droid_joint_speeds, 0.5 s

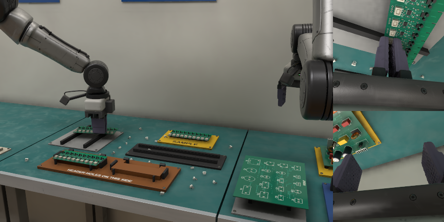R joints -31 4 -3 138 -1 -99 20, 215 -238 953, 13 -4 -99, 26 97 0, 94. L joints -15 64 -54 118 21 -57 -17, 141 340 837, 1 0 -100, 98 19 1, 6. Torso joints 541. Base. Camera -724 -172 1186, 91 31 -28, 32 -95 0

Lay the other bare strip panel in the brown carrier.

[0.00, 0.00, 0.00, 0.00, 0.00, 0.00, 0.00, 0.00, -0.18, -0.18, -0.12, 0.23, -0.42, -0.28, 0.14, 0.95, 0.000, 0.000, 0.000, 0.000]
